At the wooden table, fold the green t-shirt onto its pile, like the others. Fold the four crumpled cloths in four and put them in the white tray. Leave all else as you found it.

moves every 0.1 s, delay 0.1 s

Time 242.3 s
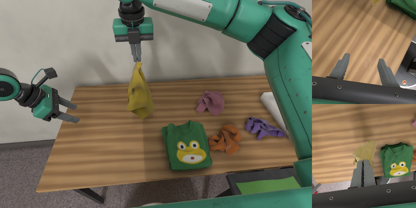C549 R485572364500600509600500509002e573539337 L427610334546586521542500409059e341566253 E494549

hold
hold
hold
R502499499
L502499499
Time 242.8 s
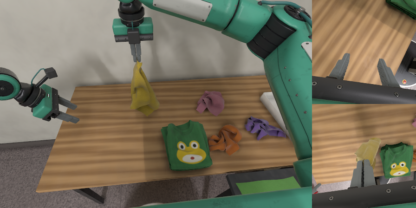C549 R485572364500600509600500509002e573539337 L427610334546587521542500409059e341566253 E494549

hold
R502499498
hold
hold
hold
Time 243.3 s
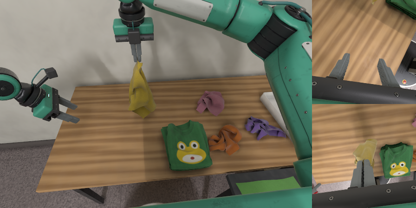C549 R485572364500600509600500509002e573539337 L427610334546587521542500409059e341566253 E494549

hold
hold
hold
R501499499
hold
